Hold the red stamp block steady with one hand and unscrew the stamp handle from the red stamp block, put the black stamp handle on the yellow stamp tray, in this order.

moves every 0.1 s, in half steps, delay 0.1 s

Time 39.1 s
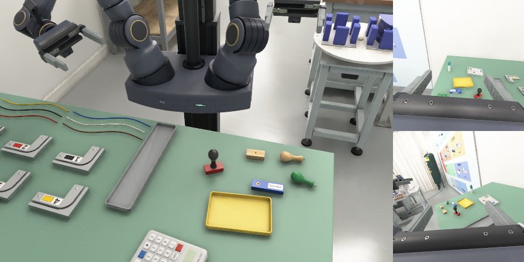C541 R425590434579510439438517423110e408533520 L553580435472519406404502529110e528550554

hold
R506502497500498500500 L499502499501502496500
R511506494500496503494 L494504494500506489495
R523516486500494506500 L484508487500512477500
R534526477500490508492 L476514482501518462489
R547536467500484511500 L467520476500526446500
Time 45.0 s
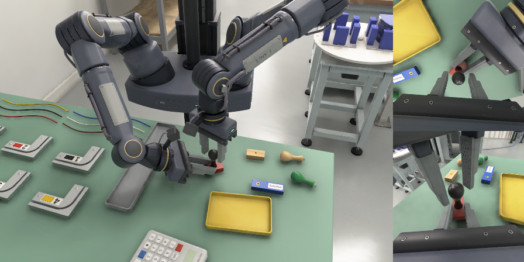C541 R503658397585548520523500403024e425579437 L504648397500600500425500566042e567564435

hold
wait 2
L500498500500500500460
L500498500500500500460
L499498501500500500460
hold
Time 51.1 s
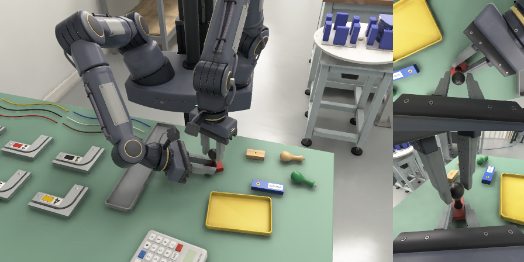C541 R503658397585548521523500403024e425579437 L504648397500600500420500560036e527540454

L500498500
L500498500500510500500
L499498501500552500500
L499496501499592499500
L501496501499608499500
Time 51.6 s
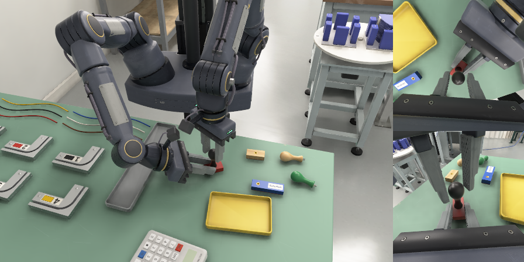C541 R503658397585548521523500403024e425579437 L504647397500600500439500579036e528540454

L500498503500614500500
L499500501500612500500
L499500501500612500500
L501500501500610500500
L501500501500610500500
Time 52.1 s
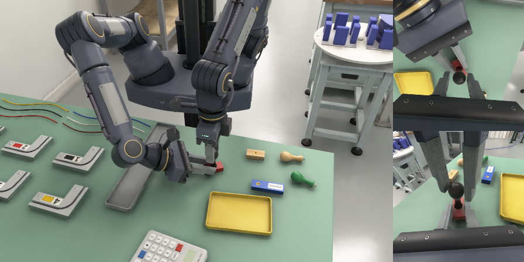C541 R503658397585548521523500403024e425579437 L504647397500600500539500592036e536541451

L500500503500612500500
L499500501500614500500e532514484
L499500501500610500500
L501500501500612500500
L500500503500612500500
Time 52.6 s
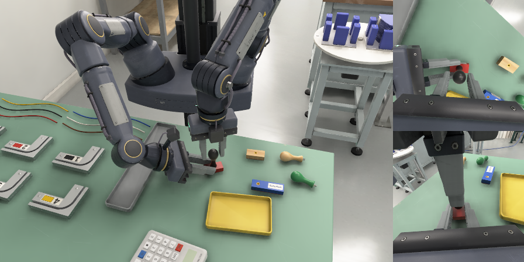C541 R503658397585548521523500403024e425579437 L504648397500600500599500511036e544544447

L500500503499612499500
L499500501497610500500
L499500501500610500500
L500498503500610500500
L500498503500610500500
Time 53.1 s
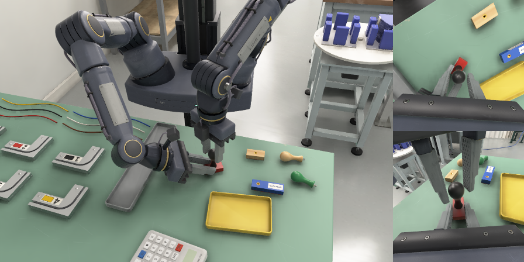C541 R503658397585548521523500403024e425579437 L504648397500600500558500419036e550548444

L501500501500614500500
L500500500500614500500e525522483
L499498501499612499500
L500498503499610499500
L500498503500612500500
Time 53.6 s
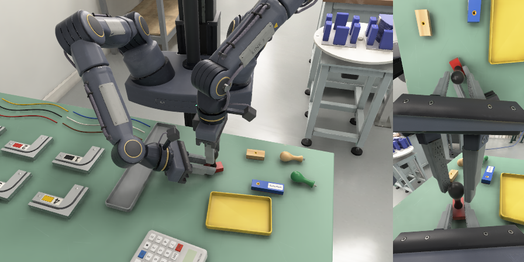C541 R503658397585548521523500403024e425579437 L504648397501600500456500410036e557552441

L501500501500610500500
L499500501499612501500e524526484
L499498501499614501500
L500498503500612500500
L499498501499612499500
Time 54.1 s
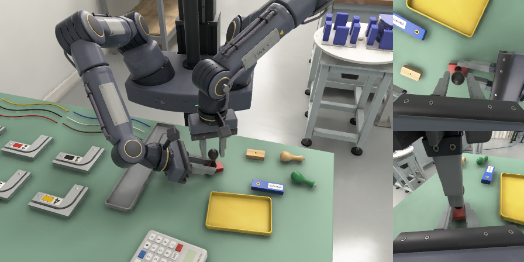C541 R503658397585548521523500403024e425579437 L504648397500600500400500494036e563558438

L499498501497610500500
L500500503500600500464
L500500503500562500500
L500498500500522500500
L499498501
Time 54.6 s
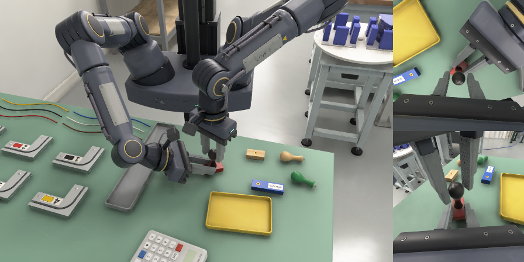C541 R503658397585548520523500403024e425579437 L504648397500600500426500567036e567563436

hold
hold
L500500503500488500500
L500500503500448500500e496496501
L500500503500408500500
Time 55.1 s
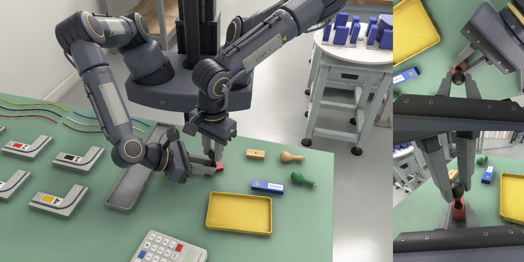C541 R503658397585548520523500403024e425579437 L504648397500600500421500561026e567563436

L499500501500390500500
L499500501500386500500
L497500503501390501500
L497500503501390501500
L497500503500388500500
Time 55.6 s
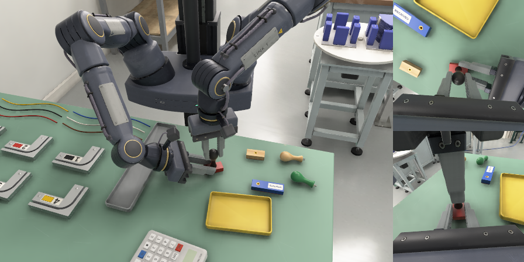C541 R503658397585548520523500403024e425579437 L505648397501600500407501464026e562557439

L497500503499386501500e482486507
L496500501499390501500
L496500501499390501500
L496500501499388501500
L496500501499386501500
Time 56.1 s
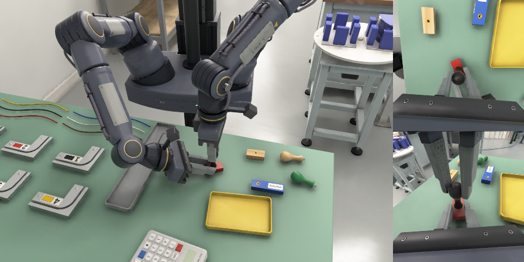C541 R503658397585548520523500403024e425579437 L505648397501600501487501401026e556552442

L497500500499390501500
L496500499499390501500
L496500499500388500500
L496500499500386500500
L497500500499386501500
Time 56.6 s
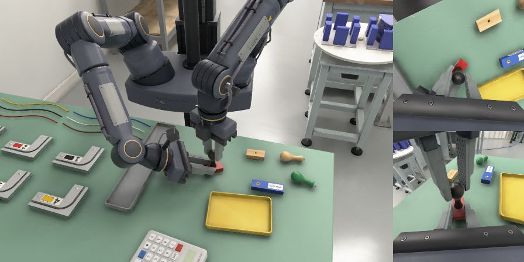C541 R503658397585548520523501403024e425579437 L505648397500600501580501440026e550547445

L497500500497390500500e482492507
L499500499497388500500
L499500499499388501500
L499498499499390501500
L499498499499390501500
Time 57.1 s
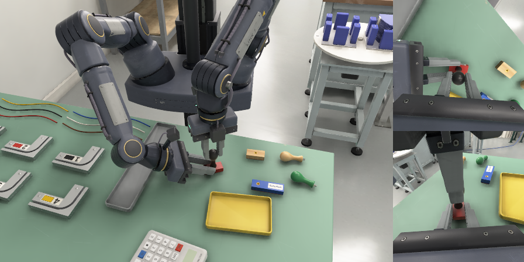C541 R503658396585549520523500403024e425579437 L504648397500600500591500541026e544544448

L499498499499388501500
L500496500499388501500
L500496500499388501500
L500496500499388499500
L500494500499390499500
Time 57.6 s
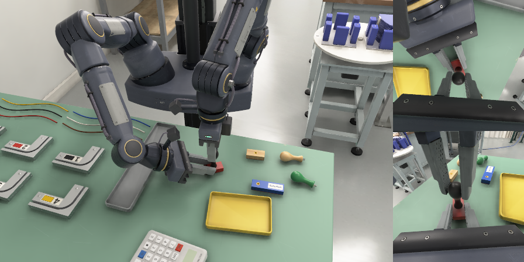C541 R503658397585548520523500403024e425579437 L504648397500600501509499600026e536541451

L500494500497388500500
L500494500499390499500e473496510
L500494500500400500500e469496509
L500494500499440501500
hold
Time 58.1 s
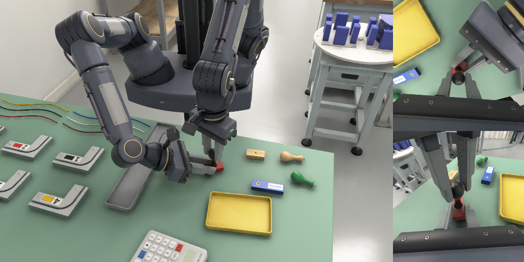C541 R503658397585548521523500403024e425579437 L504647397500600500422500563026e527540454

L500496503
hold
L499498501500500500500
hold
hold
hold
